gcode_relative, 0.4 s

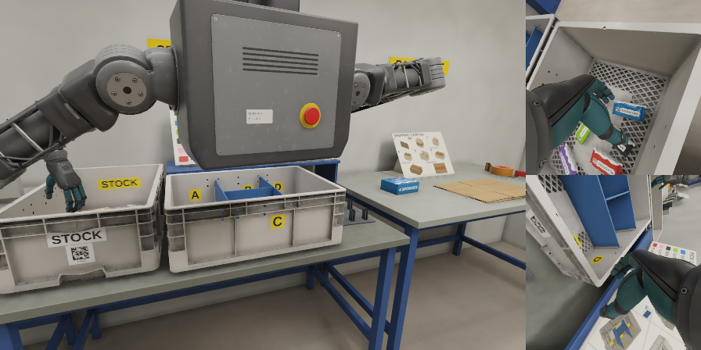R 495 -447 294, 59 -26 -76, 8 96 -27, 70, tips 15 4 125, 24 89 125, 6 90 126, -10 40 66. L 474 488 191, 30 29 -91, 62 67 41, 78, tips 15 0 125, 21 -93 125, 4 -94 125, -12 -94 122. Base. Camera -525 239 497, 88 -41 -25, -42 -91 1

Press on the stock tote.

T2 G91 G1 X-0.5 Y0.6 Z-12.3 A2.9 B10.7 C-11.7 S77.7
